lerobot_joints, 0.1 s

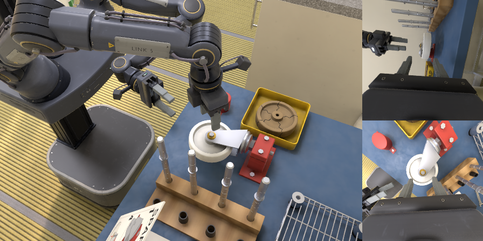R joints -9 53 13 53 -31 77 152, 636 -105 173, 10 2 -100, 78 -62 7, 50. L joints 20 96 47 121 -23 -92 13, 489 -56 86, 95 -30 0, 0 0 -100, 56. Torso joints 480. Base. Camera 803 -538 778, -30 52 -80, 89 46 -3
{"right_j1.pos": -8.9, "right_j2.pos": 53.0, "right_j3.pos": 13.2, "right_j4.pos": 52.7, "right_j5.pos": -31.2, "right_j6.pos": 77.0, "right_j7.pos": 152.0, "right_grip.pos": 45, "left_j1.pos": 20.4, "left_j2.pos": 96.3, "left_j3.pos": 47.0, "left_j4.pos": 121.2, "left_j5.pos": -23.5, "left_j6.pos": -91.7, "left_j7.pos": 12.7, "left_grip.pos": 51, "t1.pos": 480.1, "forward.pos": 0.0, "left.pos": 0.0, "turn_left.pos": 0.0}

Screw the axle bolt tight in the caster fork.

{"right_j1.pos": -8.6, "right_j2.pos": 44.2, "right_j3.pos": 13.0, "right_j4.pos": 65.6, "right_j5.pos": -32.8, "right_j6.pos": 65.6, "right_j7.pos": 155.6, "right_grip.pos": 45, "left_j1.pos": 20.4, "left_j2.pos": 96.3, "left_j3.pos": 47.0, "left_j4.pos": 121.1, "left_j5.pos": -23.4, "left_j6.pos": -91.7, "left_j7.pos": 12.7, "left_grip.pos": 51, "t1.pos": 480.1, "forward.pos": 0.1, "left.pos": 0.1, "turn_left.pos": 0.0}
